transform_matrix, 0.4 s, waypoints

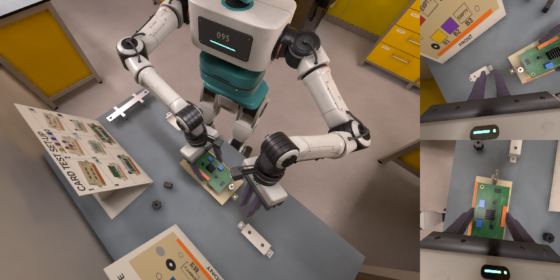R 466 156 67, 6 32 -95, 98 -20 0, 91. L 537 332 144, 33 6 -94, -53 -82 -24, 25. Base. Camera 679 283 754, -40 -25 -88, -54 84 1
right matrix: 0.188 0.980 0.060 0.466 0.928 -0.197 0.315 0.156 0.321 -0.003 -0.947 0.067; gripper: 0.091
left matrix: 0.781 -0.527 0.335 0.537 -0.575 -0.816 0.059 0.332 0.242 -0.239 -0.940 0.144; gripper: 0.025
base: 0.000 0.000 0.000

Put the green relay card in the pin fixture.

right matrix: 0.193 0.979 0.070 0.466 0.925 -0.205 0.320 0.155 0.328 0.003 -0.945 0.054; gripper: 0.085
